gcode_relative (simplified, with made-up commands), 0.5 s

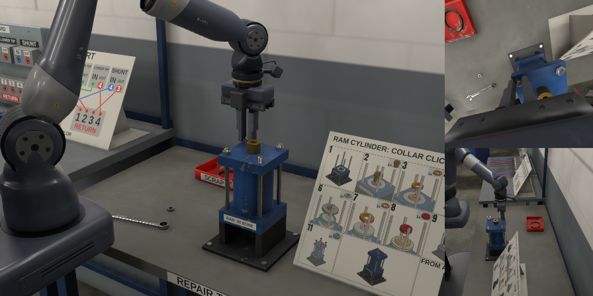R 448 -241 246, 0 0 -100, -1 -100 0, 16. Base. Camera -528 -850 665, 77 53 -36, 57 -82 -2

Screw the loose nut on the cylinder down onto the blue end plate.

G91 G1 X-0.5 Y0.2 Z0.3 A0.0 B0.1 C-9.2 S31.5
